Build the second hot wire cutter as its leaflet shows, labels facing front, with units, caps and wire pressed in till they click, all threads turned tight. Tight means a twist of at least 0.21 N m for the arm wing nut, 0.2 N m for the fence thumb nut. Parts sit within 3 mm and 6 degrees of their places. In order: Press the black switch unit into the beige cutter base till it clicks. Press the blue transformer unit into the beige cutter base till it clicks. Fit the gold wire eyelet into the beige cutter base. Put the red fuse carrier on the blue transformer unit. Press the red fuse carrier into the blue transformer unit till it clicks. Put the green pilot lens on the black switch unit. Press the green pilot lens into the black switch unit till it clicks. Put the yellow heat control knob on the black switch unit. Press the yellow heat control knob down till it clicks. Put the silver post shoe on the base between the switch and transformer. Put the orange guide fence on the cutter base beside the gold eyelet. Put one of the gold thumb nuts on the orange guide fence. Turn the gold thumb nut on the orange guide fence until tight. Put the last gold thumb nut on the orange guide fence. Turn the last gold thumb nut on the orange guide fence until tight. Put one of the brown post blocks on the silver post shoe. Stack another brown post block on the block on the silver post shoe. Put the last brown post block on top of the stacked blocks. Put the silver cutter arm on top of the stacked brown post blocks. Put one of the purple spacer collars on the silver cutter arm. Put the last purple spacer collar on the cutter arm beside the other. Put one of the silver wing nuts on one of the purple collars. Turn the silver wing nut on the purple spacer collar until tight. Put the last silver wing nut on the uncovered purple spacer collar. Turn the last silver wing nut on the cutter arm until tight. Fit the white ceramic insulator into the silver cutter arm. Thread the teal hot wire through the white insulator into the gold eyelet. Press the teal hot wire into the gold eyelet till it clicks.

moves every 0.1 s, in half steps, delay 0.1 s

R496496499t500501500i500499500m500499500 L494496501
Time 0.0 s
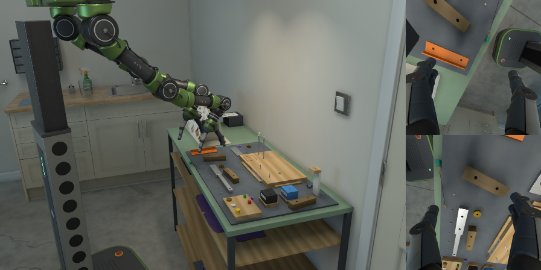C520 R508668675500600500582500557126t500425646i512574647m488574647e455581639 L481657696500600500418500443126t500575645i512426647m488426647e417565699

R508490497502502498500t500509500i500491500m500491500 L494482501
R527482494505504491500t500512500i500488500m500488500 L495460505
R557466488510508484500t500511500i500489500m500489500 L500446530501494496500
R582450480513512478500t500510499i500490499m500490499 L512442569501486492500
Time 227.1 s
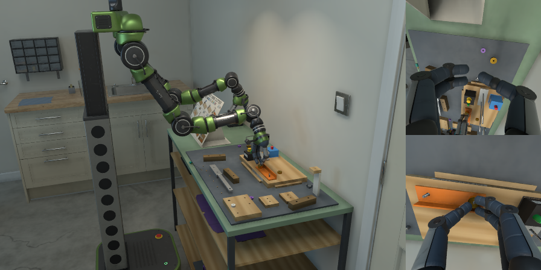C520 R567675641500600499444501583004t500489645i512510647m488510647e473624642 L547649730485599496595515528015t500516630i512485631m488484630e455615735

R498498500500380498500
R498500500500386498500
R498508500500420498500
R498518500502466498500
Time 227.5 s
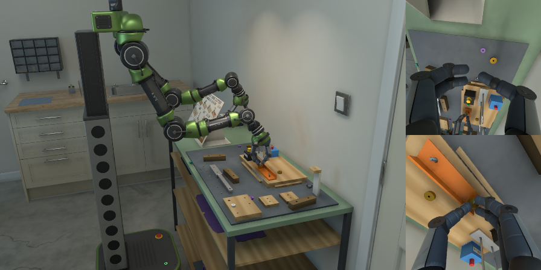C520 R567675641501600499404501527004t500489645i512510647m488510647e464629638 L547649729485599496595515528015t500516630i512485631m488484630e455615735

R498516500502528500500
R496510501502576500500
R496510501500608500500
R498508500500620500500m500501501
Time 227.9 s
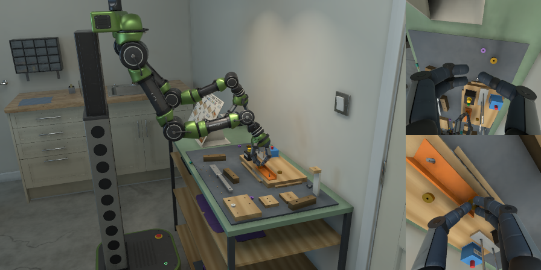C520 R566676641501600500410501543004t500488646i512508646m488509646e464628638 L547649729485599496595515528015t500516630i512485631m488484630e456615735

R498508500498622500500i500503501
R498508498498624500500t500502500i500504502
R498508498498624500500
R498508498498624500500i500505502m500501502
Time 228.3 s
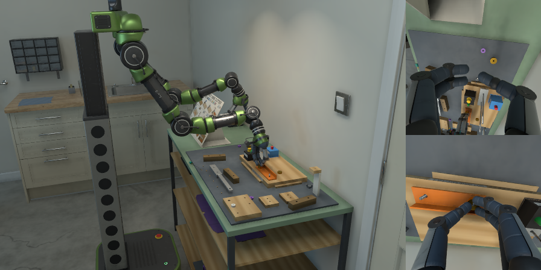C520 R566677641501600500460501592003t500488646i512507645m488509646e472624642 L547649730485599496595515528015t500516630i512485631m488484630e456615735

R496508499498624500500m500501502
R494506499496616503500i500506502
R493496497496584503500i500506503m500502502
R495488497498538502500t500502499i500506503
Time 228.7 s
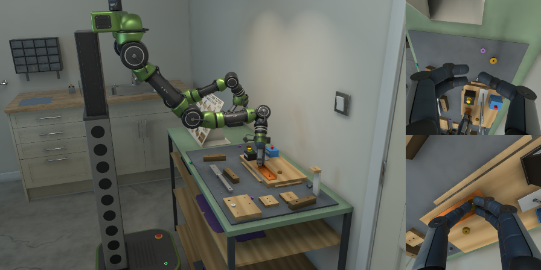C520 R566676641501600499529501596004t500488646i512509646m488510646e484616644 L547649730485599496595515528015t500516630i512485631m488484630e456615735

R497488496498476502500i500504502
R498490498498426500500t500500499i500499499
R496492499498396500500t500499500i500497498m500499499
R496494501500384500500
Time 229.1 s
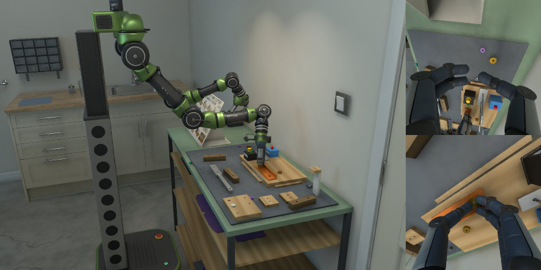C520 R566675641500600499512501599005t500490645i512513648m488511648e484616644 L547649729485599496595515528015t500516630i512485631m488484630e455615735

R498496500500380500500
R498498502500380498500i500499500
R500498500498380498500
R500498502500380498500
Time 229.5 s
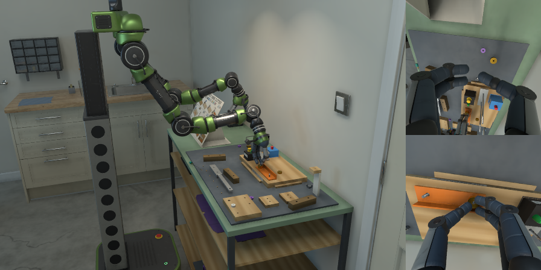C520 R566675641500600499444501583004t500489645i512511647m488510647e472624642 L547649730485599496595515528015t500516630i512485631m488484630e455615735

R498498502500380498500
R498500502500388498500
R498508500499420496500
R498518500500466498500
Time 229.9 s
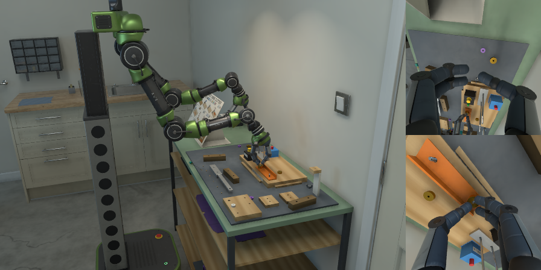C520 R567675641501600499404501528004t500489645i512510647m488510647e464628638 L547649729485599496595515528015t500516630i512485631m488484630e455615735

R498518498502526500500
R496510501502576500500
R496510499500608500500
R498510500500620500500
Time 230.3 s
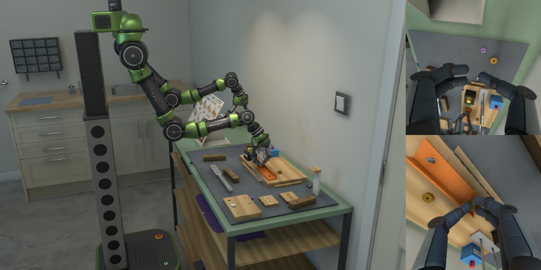C520 R566676641501600500410501543004t500488646i512508646m488510646e464628638 L547649729485599496595515528015t500516630i512485631m488484630e456615735

R498508500498624500500
R498508500498624500500t500502499i500503501
R498508498498624500500t500502500i500504502
R498508498498624500500i500505502m500500502
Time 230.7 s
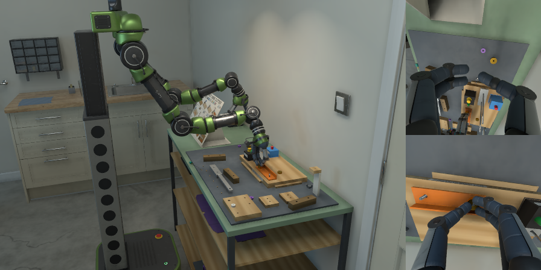C520 R566677641501600500460501592004t500488646i512507645m488510645e472624642 L547649730485599496595515528015t500516630i512485631m488484630e456615735

R496508499498624500500
R494506499496616503500i500506502
R493498497496584503500t500502499i500506502m500501502
R493488497i500506503
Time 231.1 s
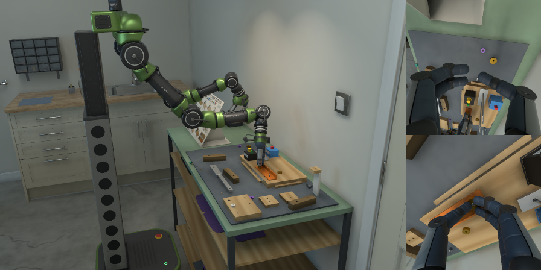C520 R566676641501600499529501596004t500488646i512509646m488509646e484616644 L547649730485599496595515528015t500516630i512485631m488484630e456615735

R495488497t500503499i500502501
R495488497t500501500i500498500
Ri500497498m500500499
Rt500499500i500497499
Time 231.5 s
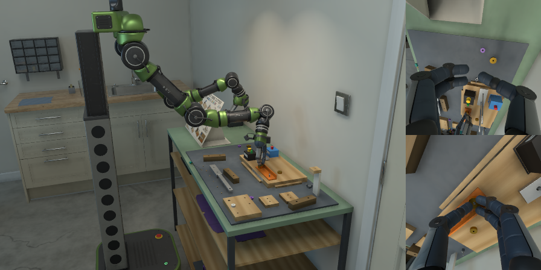C520 R566675641499600498540502592004t500490645i512512648m488510648e487613644 L547649729485599496595515528015t500516630i512485631m488484630e455615735

Rt500499500m500500499
R498498500500494500500
R500500500500460500500
R500502500500422500500
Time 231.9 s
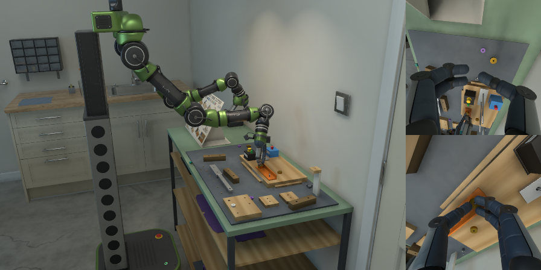C520 R566675640499600498538502593004t500489645i512510647m488510647e487613644 L547649730485599496595515528015t500516630i512485631m488484630e455615735

R498502500500394500500
R498498500500384500500
R498498500500380498500
R498498502500380498500
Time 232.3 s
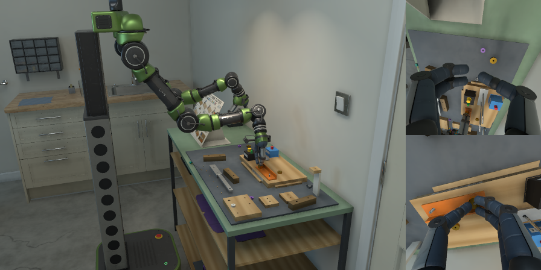C520 R566675641500600499469501595004t500489645i512510647m488510647e475622643 L547649730485599496595515528015t500516630i512485631m488484630e455615735

R500498502500380498500
R500498502500380498500
R500498500500380498500
R498500500500386498500
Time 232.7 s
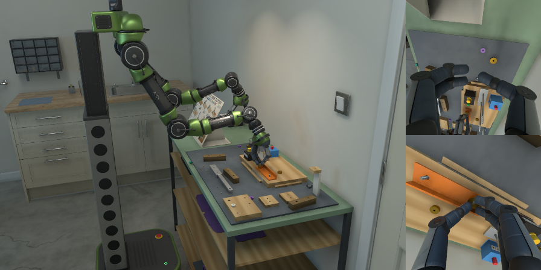C520 R567675641500600499418501558004t500489645i512510647m488510647e468627640 L547649730485599496595515528015t500516630i512485631m488484630e455615735

R498508500501420496500
R498518502502464498500
R498518500502524498500
R496514501500568500500
